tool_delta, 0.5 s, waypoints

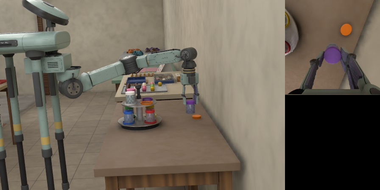R 230 420 1848, 1 100 0, 98 -1 21, 47. Base. Camera 539, -1 20 98, 100 5 0

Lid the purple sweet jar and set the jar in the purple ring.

R568359385500499562491 B500500500
